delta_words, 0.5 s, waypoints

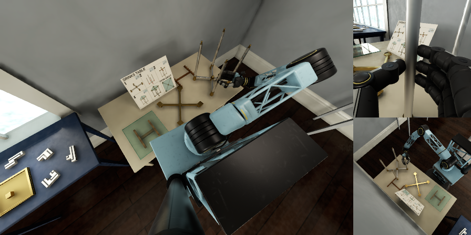R 346 738 665, -99 0 11, 11 0 99, 15, tips 0 -23 174, 30 16 178, 0 16 177, -30 16 177. Base. Camera 1615, 0 91 41, 100 0 0

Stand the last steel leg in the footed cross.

R right 1 near 1 open 2t500499500i500501500m500501500r500501500
